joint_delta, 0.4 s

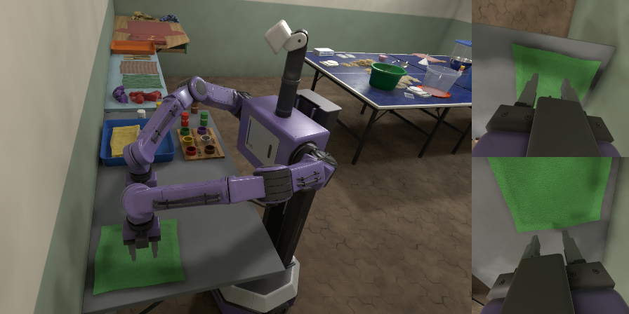R joints 119 -6 41 59 -11 -83 -11, 585 0 896, -1 0 -100, 97 -26 -1, 47. L joints 112 21 52 59 96 92 -104, 638 192 895, -1 0 -100, 97 -26 0, 47. Torso joints 664. Base. Camera 751 751 1632, -47 -68 -57, -86 50 11

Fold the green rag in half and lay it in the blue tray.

R397469468412471542457500 L401454506400500449490500 B500500500
